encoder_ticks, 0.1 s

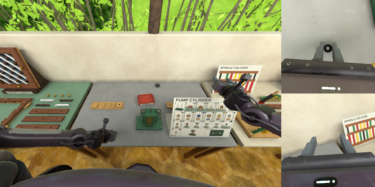R joints 76 87 -96 115 13 -41 -93, 617 -423 358, 96 -24 -17, -24 -97 0, 61. L joints 64 73 -122 127 -3 -46 -86, 356 227 38, 49 -8 -87, -16 -99 0, 21. Torso joints 822. Base. Camera 132 8 712, 67 7 -74, 10 -99 0
2916,3037,951,3355,2195,1578,986,61,2777,2878,656,3489,2009,1521,1065,21,822,0,0,2048

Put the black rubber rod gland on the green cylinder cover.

2916,3036,951,3353,2194,1578,987,61,2791,2813,721,3508,1867,1462,1198,11,822,0,0,2048
